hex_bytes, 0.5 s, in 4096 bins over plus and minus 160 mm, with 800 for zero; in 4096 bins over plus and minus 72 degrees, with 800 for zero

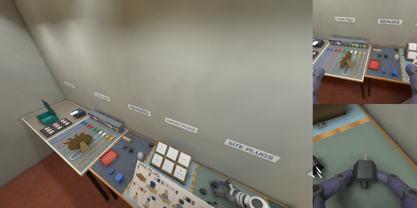R 375 791 273, -33 72 61, 88 0 48, 31, tips 0 -24 145, 0 23 146. L -556 250 104, 24 50 83, 96 0 -28, 126, tips 0 75 146, 0 -74 147. Base. Camera 805, 0 54 84, 100 0 0

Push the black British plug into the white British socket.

A4A77367A8EC707826DD880079884E8008868767FE7FC800800800800000800800800800800800800800800
